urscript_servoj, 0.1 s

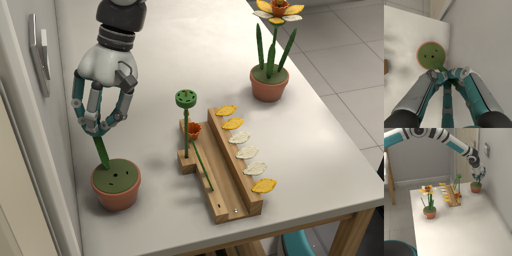R joints 2 63 66 32 34 21, 823 51 151, 36 28 -89, 68 -73 4, 1, tips 0 -8 146, 11 -4 145, 6 9 147, -5 5 147, -10 -5 144. Torso joints 807. Base. Camera 822 677 704, -20 -71 -68, -96 27 0
servoj([0.0300, 1.0969, 1.1516, 0.5517, 0.5918, 0.3662])
rq_move(254)
set_thumb([0.000, -0.008, 0.146])
set_index([0.011, -0.004, 0.145])
set_middle([0.006, 0.009, 0.147])
set_ring([-0.005, 0.005, 0.147])
set_little([-0.010, -0.005, 0.144])
set_torso([0.807])
set_base([0.000, 0.000, 0.0000])

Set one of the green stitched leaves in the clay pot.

servoj([0.0300, 1.1013, 1.1501, 0.5543, 0.5887, 0.3630])
rq_move(255)
set_thumb([0.001, 0.002, 0.140])
set_index([0.003, -0.001, 0.139])
set_middle([-0.001, -0.003, 0.139])
set_ring([0.004, -0.004, 0.139])
set_little([-0.001, -0.002, 0.139])
